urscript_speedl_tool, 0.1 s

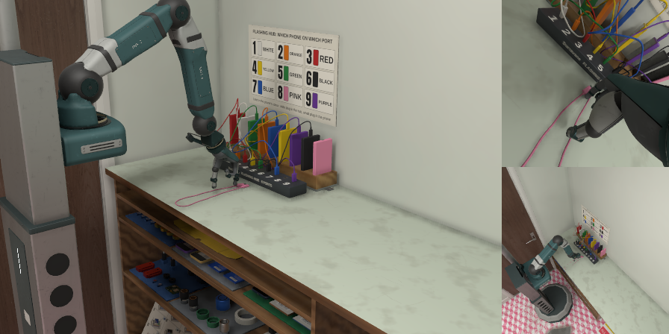R -94 703 1937, -11 99 -9, 77 14 63, 48, tips 16 4 124, 15 90 125, 6 43 74. Base. Camera 732, 0 32 95, 100 1 0

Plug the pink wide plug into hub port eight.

speedl(in_tool([-0.012, 0.010, 0.030, 0.00, 0.01, 0.04]), a=5)
rq_move(129)
set_thumb([0.000, 0.000, 0.000])
set_index([0.000, 0.000, 0.000])
set_middle([0.000, 0.000, 0.000])
set_base([0.000, 0.000, 0.00])
